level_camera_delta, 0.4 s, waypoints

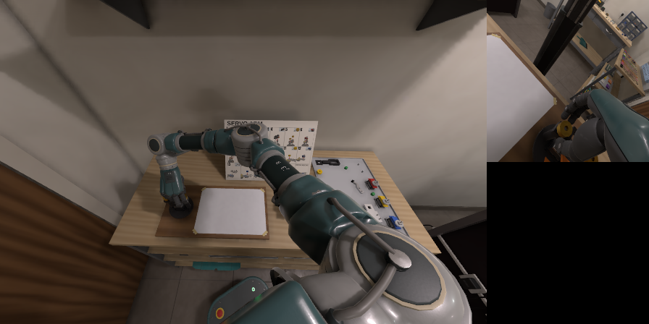R -237 581 308, 0 100 0, 24 0 -97, 30, tips 15 24 124, 24 70 126, 6 69 126, -10 41 66, -21 39 60. Base. Head -29 50. Camera 703, 0 77 64, 100 0 0

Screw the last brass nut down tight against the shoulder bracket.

R500500500500500500488t500508500i500497499m500497499r500500500l500500500 B500500500 E500500
